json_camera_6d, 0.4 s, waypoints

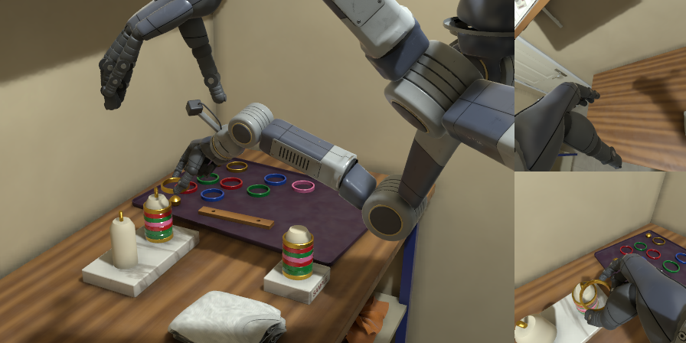R -166 20 1339, -60 77 22, -16 -39 90, 36, tips 15 12 124, 15 81 125, 6 45 65, -10 42 58, -22 41 52. L -104 -89 744, 1 92 40, 100 -1 1, 96, tips 15 12 123, 21 -106 124, 4 -106 125, -13 -107 122, -28 -104 102. Base. Camera 721, -1 -92 -40
{"right": {"position": [-0.166, 0.020, 1.339], "rotation": [-0.782, -0.508, -0.362, -0.163, -0.394, 0.905], "gripper": 0.036, "thumb": [0.015, 0.012, 0.124], "index": [0.015, 0.081, 0.125], "middle": [0.006, 0.045, 0.065], "ring": [-0.010, 0.042, 0.058], "little": [-0.022, 0.041, 0.052]}, "left": {"position": [-0.104, -0.089, 0.744], "rotation": [-0.014, -0.396, 0.918, 1.000, -0.013, 0.009], "gripper": 0.096, "thumb": [0.015, 0.012, 0.123], "index": [0.021, -0.106, 0.124], "middle": [0.004, -0.106, 0.125], "ring": [-0.013, -0.107, 0.122], "little": [-0.028, -0.104, 0.102]}, "base": [0.000, 0.000, 0.000]}

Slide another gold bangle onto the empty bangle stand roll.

{"right": {"position": [-0.213, 0.045, 1.261], "rotation": [-0.764, -0.471, -0.440, -0.273, -0.382, 0.883], "gripper": 0.021, "thumb": [0.015, 0.018, 0.123], "index": [0.016, 0.075, 0.126], "middle": [0.006, 0.045, 0.065], "ring": [-0.010, 0.042, 0.058], "little": [-0.021, 0.041, 0.052]}, "left": {"position": [-0.104, -0.090, 0.744], "rotation": [-0.014, -0.396, 0.918, 1.000, -0.013, 0.009], "gripper": 0.096, "thumb": [0.015, 0.012, 0.123], "index": [0.021, -0.106, 0.124], "middle": [0.004, -0.106, 0.125], "ring": [-0.013, -0.107, 0.122], "little": [-0.028, -0.104, 0.102]}, "base": [0.000, 0.000, 0.000]}
